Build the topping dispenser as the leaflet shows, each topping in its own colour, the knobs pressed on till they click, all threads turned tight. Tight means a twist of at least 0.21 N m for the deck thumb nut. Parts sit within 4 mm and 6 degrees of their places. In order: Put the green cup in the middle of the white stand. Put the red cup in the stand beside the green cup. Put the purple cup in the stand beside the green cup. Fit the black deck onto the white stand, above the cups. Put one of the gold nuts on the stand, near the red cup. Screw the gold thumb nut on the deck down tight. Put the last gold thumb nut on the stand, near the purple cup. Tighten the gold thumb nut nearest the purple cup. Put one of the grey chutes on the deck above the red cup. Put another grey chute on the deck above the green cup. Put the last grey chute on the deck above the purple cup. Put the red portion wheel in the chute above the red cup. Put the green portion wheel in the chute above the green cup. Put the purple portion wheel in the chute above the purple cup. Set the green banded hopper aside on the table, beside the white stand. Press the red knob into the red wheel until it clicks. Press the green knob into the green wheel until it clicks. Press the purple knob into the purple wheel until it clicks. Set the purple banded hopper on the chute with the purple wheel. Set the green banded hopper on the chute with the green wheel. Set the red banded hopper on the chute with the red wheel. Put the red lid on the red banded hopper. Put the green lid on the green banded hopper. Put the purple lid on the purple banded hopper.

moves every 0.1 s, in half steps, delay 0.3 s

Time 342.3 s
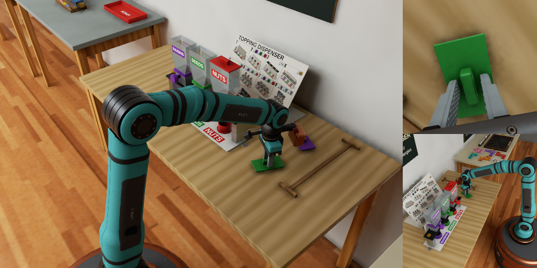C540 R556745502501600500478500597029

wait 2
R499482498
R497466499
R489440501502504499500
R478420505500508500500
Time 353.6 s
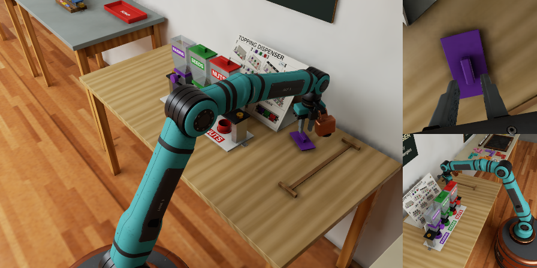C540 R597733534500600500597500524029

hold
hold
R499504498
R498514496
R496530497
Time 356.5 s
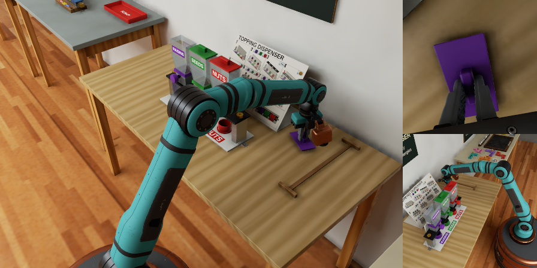C540 R596745534500600501597500524013

R458386523500496500500
R444384531500494500500
R433388537500490500500
R426394540500490500500
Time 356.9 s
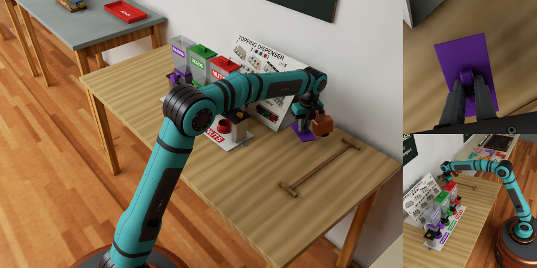C540 R594731535500600501597500524013

R423396542500490500500
R420402546500490500500
R417404548501488502500
R415410549501488502500
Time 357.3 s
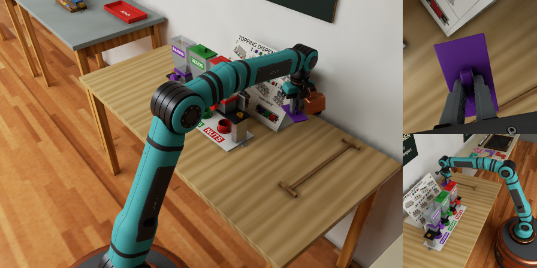C540 R583711541501600500596499528013

R413410550501488502500
R413412553500490500500
R411412554500490500500
R412416555500488500500
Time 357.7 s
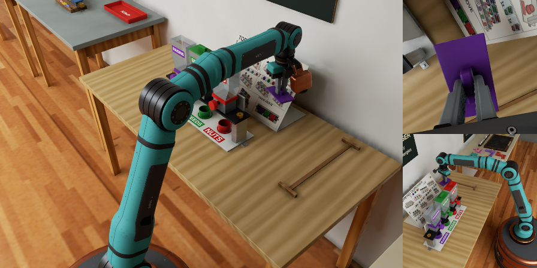C540 R569694550501600500594499535013

R410420556501488502500
R408424557501488502500
R407426560501490502500
R404430562501490502500
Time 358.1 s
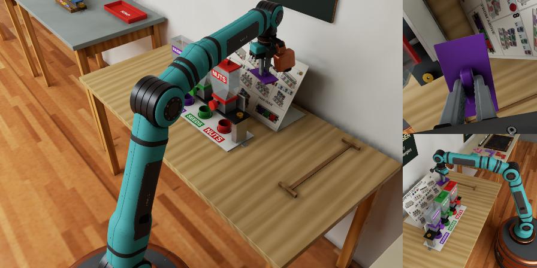C540 R553679560501600500591499541013

R402434563501490502500
R400442564502488499500
R397446566502488499500
R395454567500488500500
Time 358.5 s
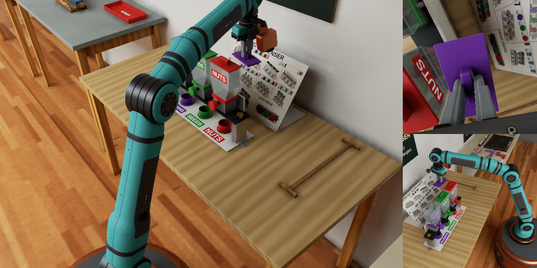C540 R536666571500600500588500547013

R394462569501490502500
R392470569501490502500
R391474567501488502500
R389480568501490502500
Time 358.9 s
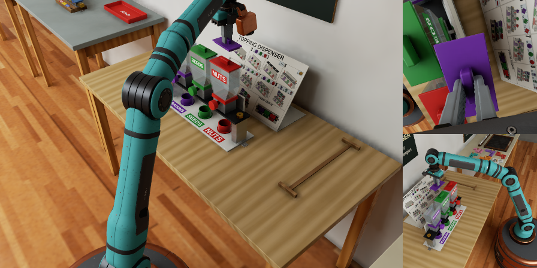C540 R518656583501600500585499553013

R389488568501490502500
R391498564500492500500
R398508559
R419522547
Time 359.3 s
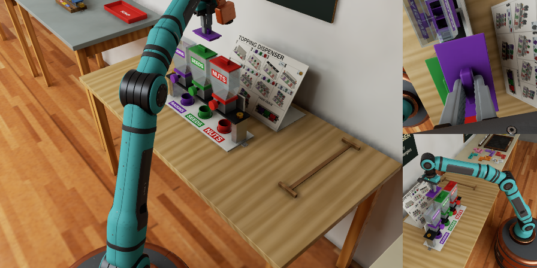C540 R498652596501600500581499559013

R440534533
R467538516501500502500
R484532504
R497520499
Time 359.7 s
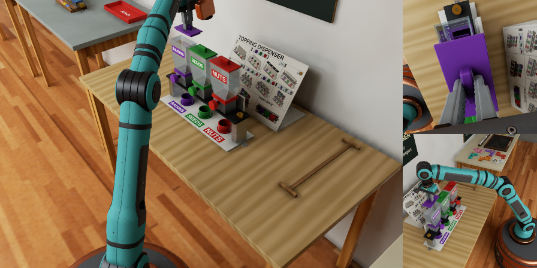C540 R480653608501600500579499562013

hold
hold
hold
hold
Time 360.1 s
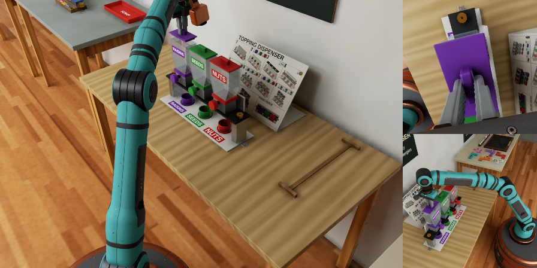C540 R476660610500600500579500562013

hold
hold
R499496494
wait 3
R501496497
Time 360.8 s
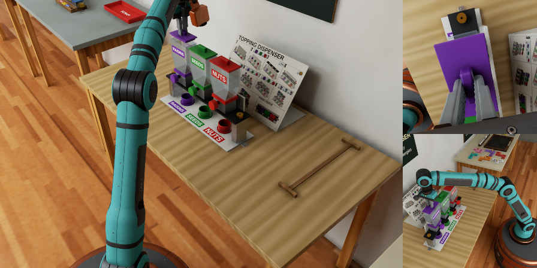C540 R476660610500600500579500562013

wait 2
R499500498502498499500
R499504498504498498500
R499508498
R498508496
R498508496
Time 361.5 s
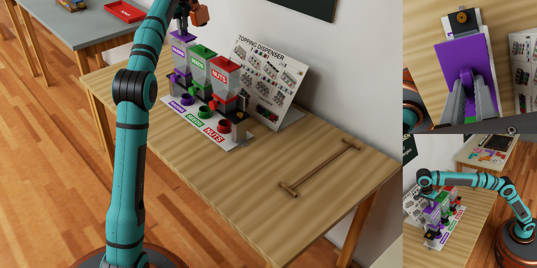C540 R476660610500600500578499562013

R498506496
R501506497
R501508497
R501508497
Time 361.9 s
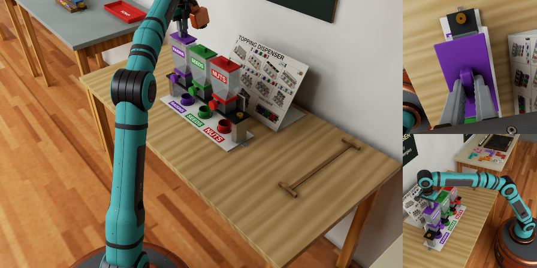C540 R476663610501600502578498562013

R498508496
R499496498
hold
hold
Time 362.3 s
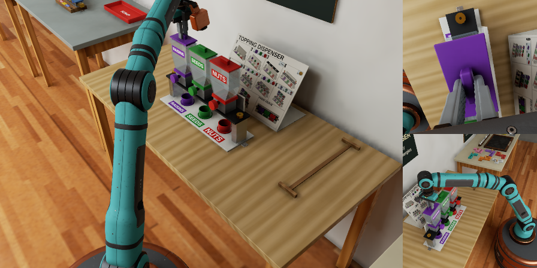C540 R476664610501600502578498562013

hold
hold
hold
R498492496
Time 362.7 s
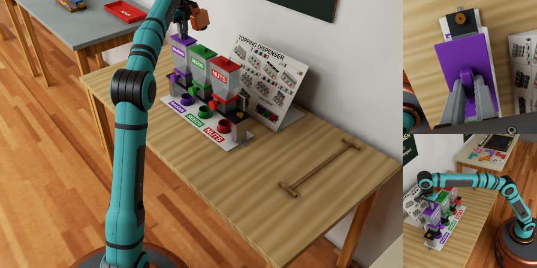C540 R476664611501600502578498562013

R498488496
R500484496
R500484496
R500484496
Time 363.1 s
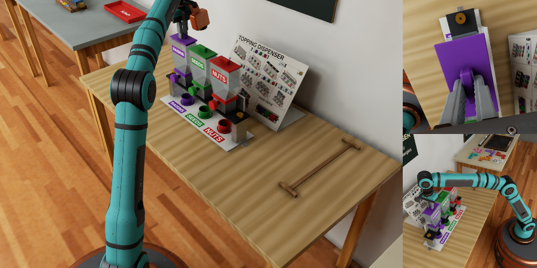C540 R476664610501600502578498562013

R498484496
hold
hold
hold
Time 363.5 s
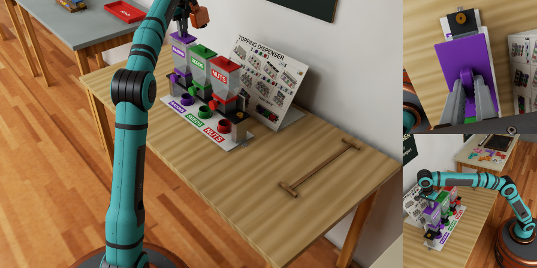C540 R476662610501600502578498562013

hold
R501500497
R501504497503500501500
R499508498
R498508496
R498508496
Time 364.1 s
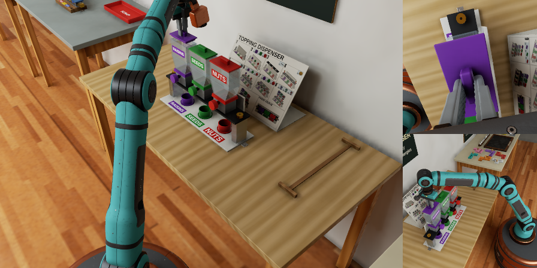C540 R476661610501600502578498562013

R500508496
R500510496
R501510497
R499510498
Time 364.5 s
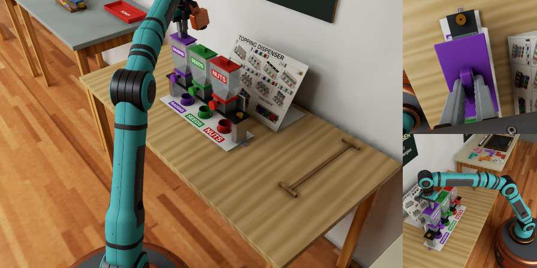C540 R476663610501600503578498562013

R499508498
hold
R499496498
hold
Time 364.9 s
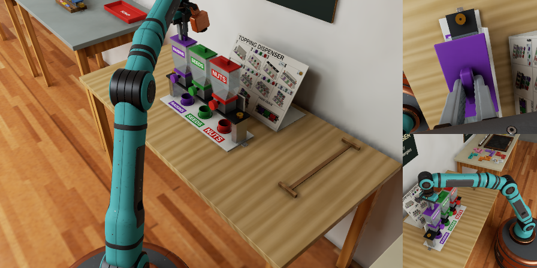C540 R476666610501600503578498562013

hold
R500496496
hold
hold
R499496498500500500510
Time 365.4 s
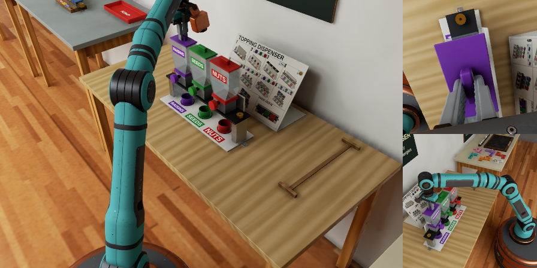C540 R476666610501600503578498562013

hold
hold
R500498496
hold
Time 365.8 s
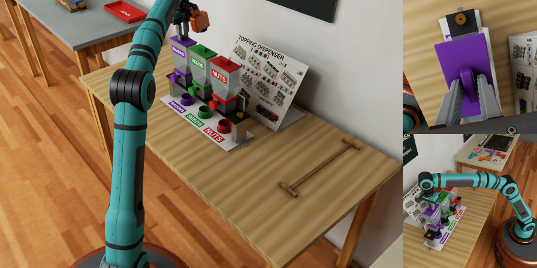C540 R476666610501600503578498562023

hold
hold
R499482498
R498464496
R496442493
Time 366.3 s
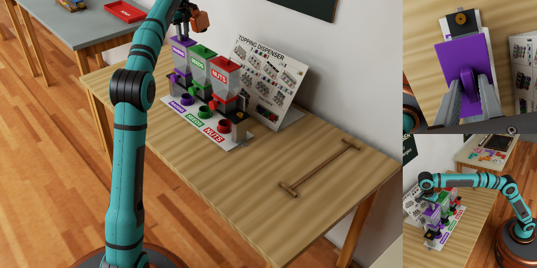C540 R476666610501600503578498562023

R488428486
R465422469
R438428450500500500540
R417442432500500500540
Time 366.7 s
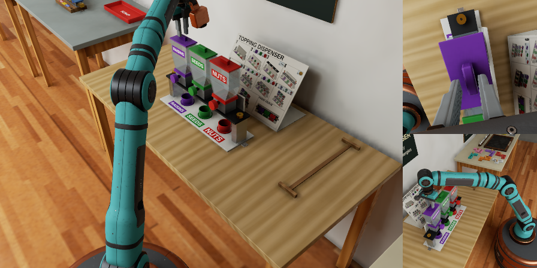C540 R476660610501600503578498562023

R408458423500500500540
R414472431500500500540
R424476441500500500540
R445480457500500500521
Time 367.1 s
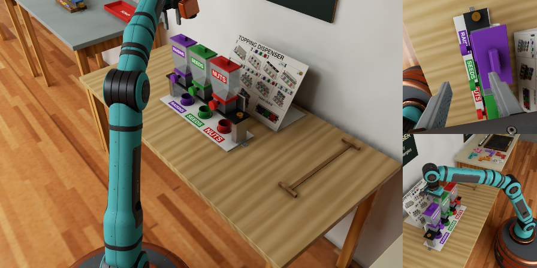C540 R467649603501600503578498562050

R462484468
R480488481
hold
hold
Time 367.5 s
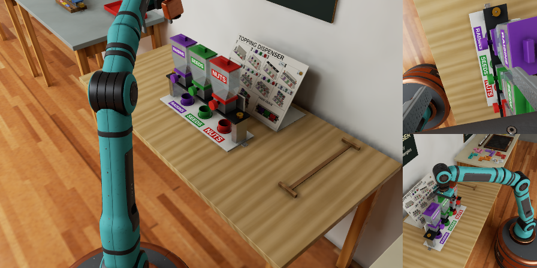C540 R452644592501600503578497562110

hold
hold
hold
hold
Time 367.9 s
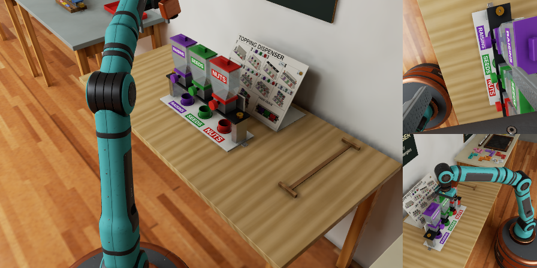C540 R451644590501600502578498562110

hold
hold
hold
hold
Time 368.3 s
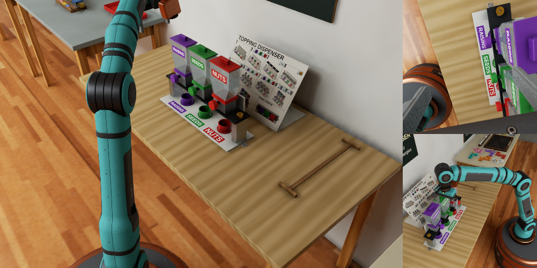C540 R451643590501600502578498562110

hold
hold
hold
hold
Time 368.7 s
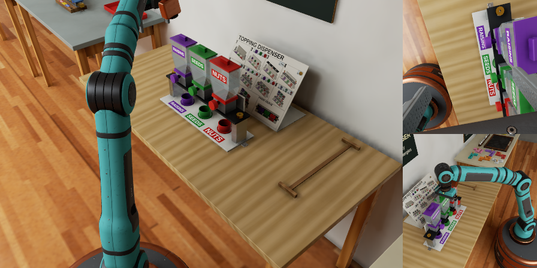C540 R451643590501600502578498562110

done
